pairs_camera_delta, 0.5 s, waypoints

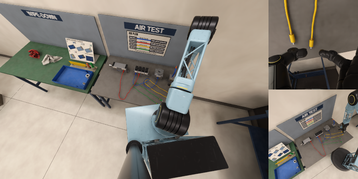R 494 41 1130, 20 48 86, 50 -80 34, 31, tips 0 -28 157, 30 125 157, 0 26 160, -30 123 158. Camera 1093, 0 -45 -89

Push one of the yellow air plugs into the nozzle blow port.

position x=+7 y=+5 z=+2 rotation rx=-0.4 ry=+1.8 rz=+0.5 grip=+1 index index_x=+0 index_y=+0 index_z=-1 middle middle_x=+0 middle_y=+1 middle_z=+0 ring ring_x=+0 ring_y=+2 ring_z=-2
